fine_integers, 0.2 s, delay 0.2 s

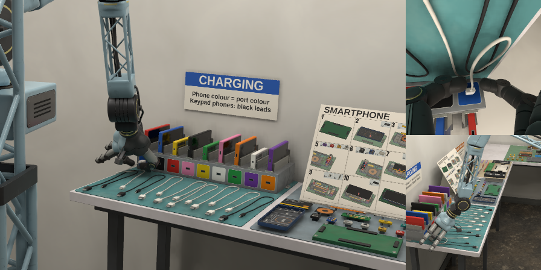R 816 -147 20, 63 -2 -78, 22 96 15, 19, tips 0 -22 158, 30 125 157, 0 20 160, -30 123 158. Camera -938 -542 495, 97 10 -20, 12 -99 5
81634,-14663,2033,3437,24407,943,1851,0,-2192,15774,3034,12519,15658,0,1988,16045,-3034,12310,15849

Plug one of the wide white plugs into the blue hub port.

81811,-14675,2333,3439,24414,949,850,0,-1692,15774,3034,12559,15630,0,1488,16045,-3034,12514,15625
